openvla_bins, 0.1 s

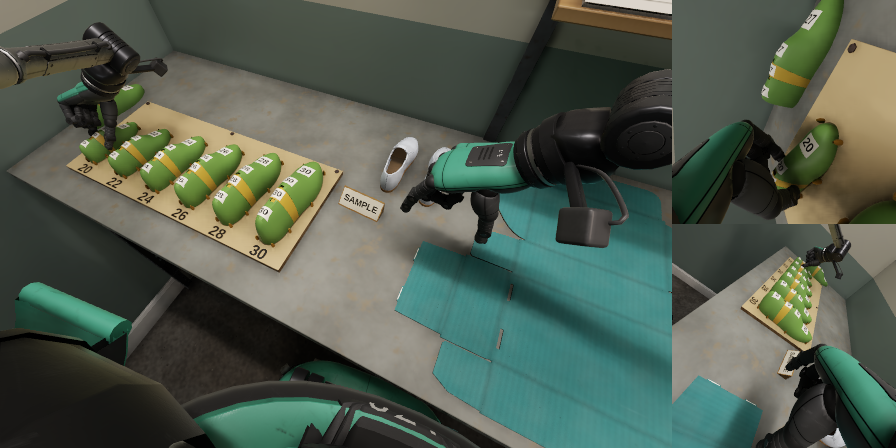R 148 -5 414, 4 53 84, -87 -40 30, 64, tips 15 -7 124, 15 100 125, 6 44 74, -10 40 66, -21 39 59. L -515 -185 659, -21 84 49, 88 39 -28, 15, tips 14 -26 124, 15 -68 126, 7 -45 62, -10 -42 56, -22 -42 51. Base. Head 20 51. Camera 464, -5 -53 -85

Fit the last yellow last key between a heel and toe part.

128 128 128 128 128 128 190 128 128 128 128 128 128 128 128 128 128 128 128 128 128 128 128 128 128 128 128 128 47 128 128 128 128 126 128 128 128 128 128 128 128 128 128 128 128 128 128 128 128
